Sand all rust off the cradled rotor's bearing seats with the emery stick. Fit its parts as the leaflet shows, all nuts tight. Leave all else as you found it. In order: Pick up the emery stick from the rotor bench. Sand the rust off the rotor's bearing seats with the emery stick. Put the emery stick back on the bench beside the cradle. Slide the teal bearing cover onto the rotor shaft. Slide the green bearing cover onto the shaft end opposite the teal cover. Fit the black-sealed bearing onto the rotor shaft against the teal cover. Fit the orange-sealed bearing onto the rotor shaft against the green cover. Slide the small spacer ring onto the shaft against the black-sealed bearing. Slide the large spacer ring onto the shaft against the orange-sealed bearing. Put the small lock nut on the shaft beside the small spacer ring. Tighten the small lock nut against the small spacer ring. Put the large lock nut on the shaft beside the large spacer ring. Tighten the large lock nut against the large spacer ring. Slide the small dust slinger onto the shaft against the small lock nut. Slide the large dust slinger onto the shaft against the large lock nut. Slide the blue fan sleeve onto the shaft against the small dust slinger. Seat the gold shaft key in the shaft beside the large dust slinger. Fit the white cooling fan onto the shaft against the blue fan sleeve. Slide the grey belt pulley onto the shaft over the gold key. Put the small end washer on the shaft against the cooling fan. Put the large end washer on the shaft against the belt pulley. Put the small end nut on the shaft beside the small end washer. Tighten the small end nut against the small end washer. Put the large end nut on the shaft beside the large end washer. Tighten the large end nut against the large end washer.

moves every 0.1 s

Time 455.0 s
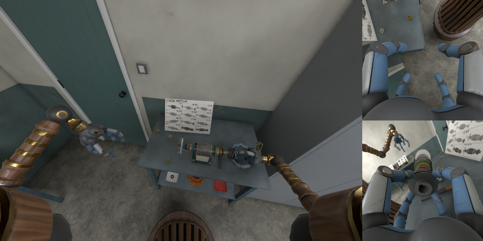C546 R591699357401500516504597523070t500457677i546500678m500546678r456501678e639650256 L400657345542591501539482410111t500565679i566500679m500435679r434500679e342625249 E500546

R496498499
R495498499
R494498499
hold
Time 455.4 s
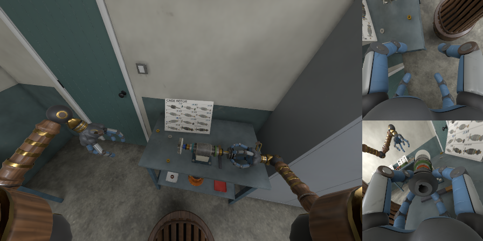C546 R590699357401500516503597523070t500457677i547500678m500546678r456501678e639651256 L400657345542591501539482410111t500565679i566500679m500435679r434500679e342625249 E500546

hold
hold
Rt500515495i468501486r527500489
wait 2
R492498499e501499502
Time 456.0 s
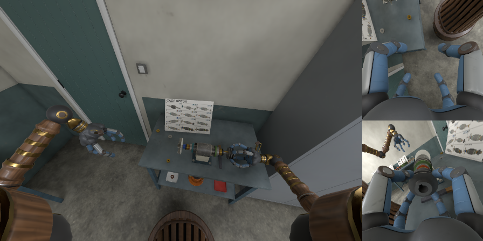C546 R590699357401500516503597523070t500457677i546500678m500546678r456501678e639651256 L400657345542591501539482410111t500565679i566500679m500435679r434500679e342625249 E500546

R485498500
R482497501
R483498501
R486498500
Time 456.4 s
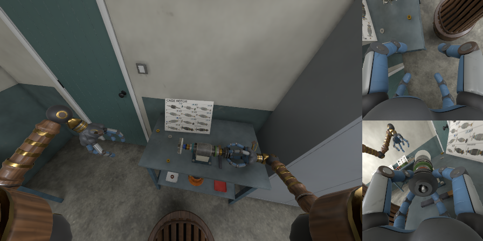C546 R583699358401500516504597523070t500457677i546501678m500546678r456501678e638652255 L400656345542591501539482410111t500565679i566500679m500435679r434500679e342625249 E500546

R490498499
hold
hold
hold
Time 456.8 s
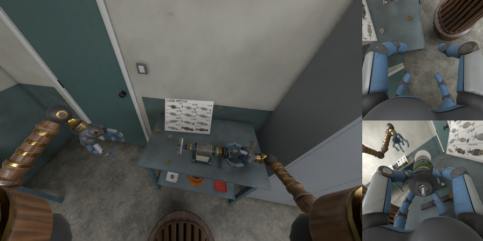C546 R581699359401500516504597523070t500457677i547501678m500546678r456501678e637652255 L400657345542591501539482410111t500565679i566500679m500435679r434500679e342625249 E500546

R499499498t500508497i483501494m501484494r514500495 L508503504498499500500t500494500i494500500m500505500r506500500
Rt500499500i499500500m500499500r501500500 L517506511495497501500t500488500i489500500m500511500r511500500
Ri501500500m500501500r499500500 L527510519491496502500t500488500i488500500m500512500r512500500
Rt500498500i501500500r498499500 L533512523489495502500t500487500i488500500m500512500r512500500
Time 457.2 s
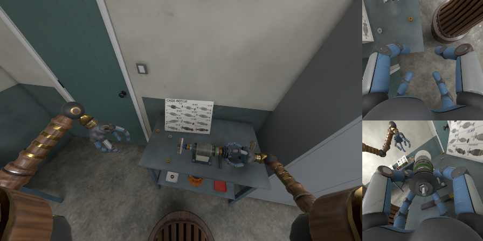C546 R581699359401500516503597523074t500455677i549501679m501549679r455502678e637652256 L409660352541591493543474414089t500553679i555500679m500445679r445500679e344625260 E500546

Rt500498500i501499500m499500500r498499500 L536515524490495503500t500487500i487500500m500512500r513500500e510495551
R500500498t500497500i501499500m499501500r497500500 L537515523491494503500t500487500i487500500m500512500r513500500e513496549
Rt500493501i505499500m499505500r493500501 L537515521491494504500t500487500i487500500m500512500r513500500e517498547
R501499498t500493501i506500500m500506500r493499501 L537516520491494504500t500487500i487500500m500512500r513500500e520499546
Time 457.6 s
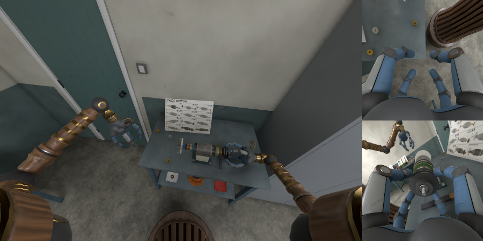C546 R581699358401499516503597523079t500452678i551500679m500551679r451501678e637652255 L422666360538591483551464422062t500539679i542500679m500457679r458500679e349623281 E500546

R504499498t500494501m500504500 L537517520492494505500t500487500i487500500m500512500r513500500
R509499498i501500500r497499500 L535517519493495505500t500487500i487500500m500512500r513500500
R521499496e506493505 L528513515495496504500t500487499i486500499m500513499r514500499
R530499493500500499500t500502500i497500500m500497500r503500500e509490506 L519509509496497503500t500494499i486500499m500513499r514500499
